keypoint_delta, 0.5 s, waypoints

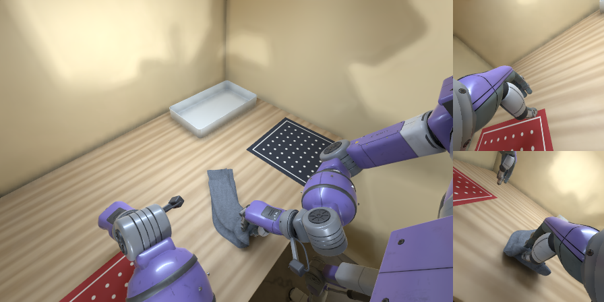R 70 560 237, -21 97 11, -76 -23 60, 4, tips 16 36 125, 21 54 127, 4 55 125, -13 48 122. L -233 511 217, -12 99 7, 85 14 -52, 35, tips 15 -21 124, 21 -72 126, 4 -71 125, -13 -73 121. Base. Camera 596, 1 72 69, 100 -2 0

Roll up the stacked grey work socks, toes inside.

R462472552530500455542512457t502523491i498485494m500493497r500499500 L500500500497499502504500498t500500500i500500500 B500500500
